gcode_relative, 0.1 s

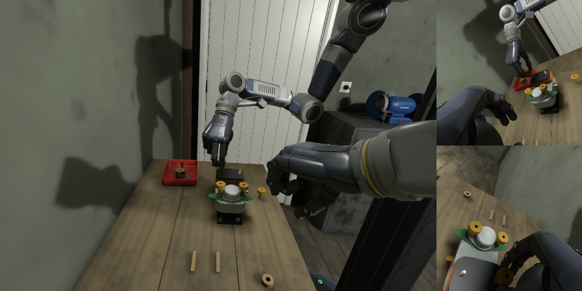R 485 -48 137, 0 0 -100, 35 94 0, 17, tips 14 31 124, 24 64 125, 6 63 125, -9 40 59, -21 40 54. L 396 245 227, 15 -27 -95, -47 82 -31, 32, tips 15 -23 124, 24 -70 126, 7 -70 125, -10 -40 66, -21 -39 60. Base. Camera 534 518 430, -6 -92 -39, -100 4 6

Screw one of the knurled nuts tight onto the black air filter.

T1 G91 G1 X0.0 Y0.0 Z0.0 A0.0 B-0.2 C-11.5 S2.5
T2 G91 G1 X0.0 Y0.0 Z0.0 A0.0 B0.0 C0.0 S31.9
